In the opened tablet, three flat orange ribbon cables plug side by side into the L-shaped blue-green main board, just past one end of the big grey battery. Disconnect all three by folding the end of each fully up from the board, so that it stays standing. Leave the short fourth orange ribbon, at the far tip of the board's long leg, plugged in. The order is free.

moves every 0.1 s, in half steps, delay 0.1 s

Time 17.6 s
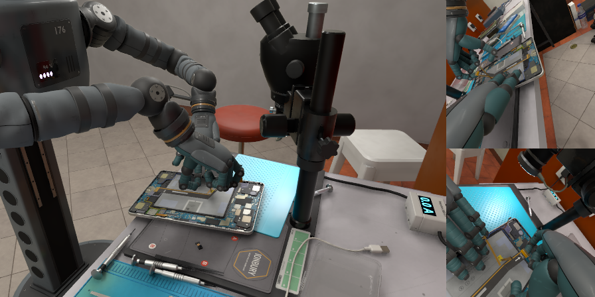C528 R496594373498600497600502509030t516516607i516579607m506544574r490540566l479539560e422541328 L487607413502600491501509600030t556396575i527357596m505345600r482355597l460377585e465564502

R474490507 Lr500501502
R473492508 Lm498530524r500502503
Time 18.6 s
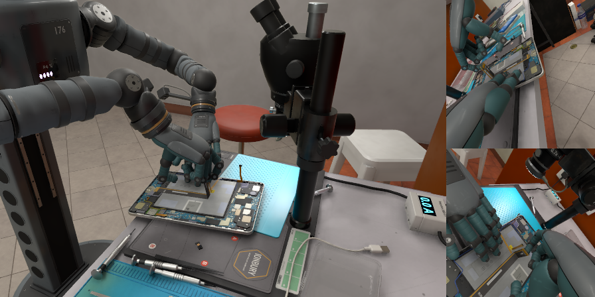C528 R487592375498600497600503509031t516516607i516580608m506544574r490540566l479539560e418540324 L487607413502600491501509600030t556396575i527357596m504345600r482355597l460377585e465564502

R524486479i500498500 Lr500501501
R523476463 Lr500500501
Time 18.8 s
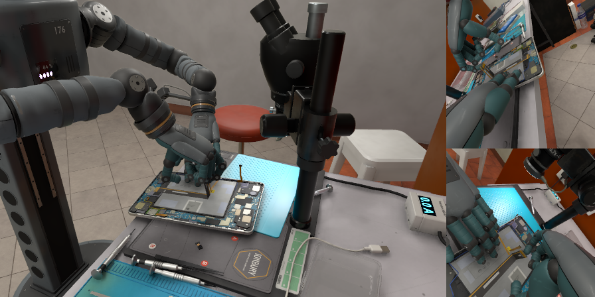C528 R489592374497600497600503509030t516516607i516578608m506544574r490540566l479539560e418540325 L487607413502600491501509600030t556396575i527357596m504345600r482356597l460377585e465564502

R514470455i500501500
R502472458i500501500 Lr500501502
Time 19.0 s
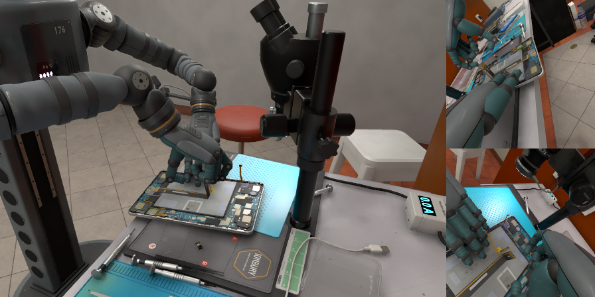C528 R492589369497600497600503509029t516516607i516578608m506544574r490540566l479539560e418538324 L487607413502600491501509600030t556396575i527357596m504345600r482355597l460377585e465564502

R498482474
hold
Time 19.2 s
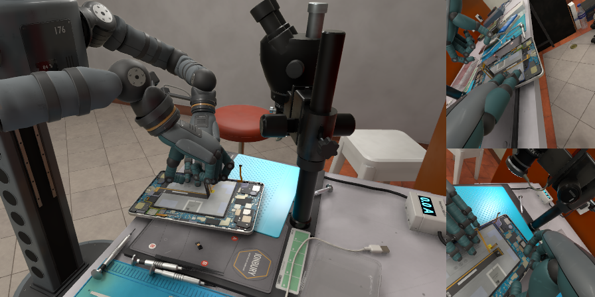C528 R492586365498600497600503509030t516516607i516578608m506544574r490540566l479539560e416537323 L487607413502600491501509600030t556396575i527357596m504345600r482355598l460377585e465564502

Lm499530523r500501500
Lr500501500
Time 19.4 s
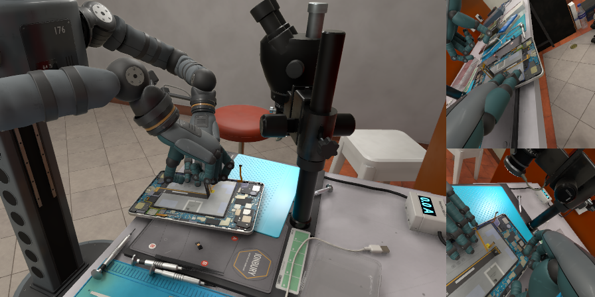C528 R492585365498600498600503509030t516516607i516578608m506544574r490540566l479539560e415536322 L487607413502600491501509600030t556396575i527357596m504345600r482355598l460377585e465564502

Lr500501501
Rt500499501i500501501 Lm499530523r500501502
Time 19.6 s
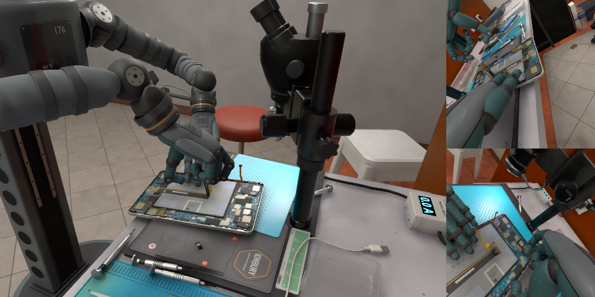C528 R492585365498600498600503509030t516516607i516578608m506544574r490540566l479539560e415536322 L487607413502600491501509600030t556396575i527357596m504346601r482356597l460377585e465564502

R495492488t499493508i499506509 L497522511r500501501
R488480465t499490514i499511517 L495510507
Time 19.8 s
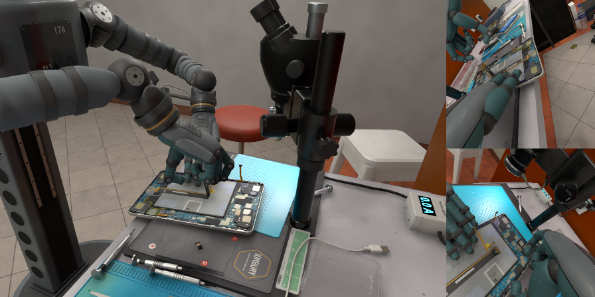C528 R491585365498600497600503509031t516515608i516579609m506544574r490540566l479539560e415536322 L487607413502600491501509600030t556396575i527357596m504346601r482355598l460377585e465564502

R483472448t497487515i500512515 L496500501
R483470445t501492509 L496490498r500499499
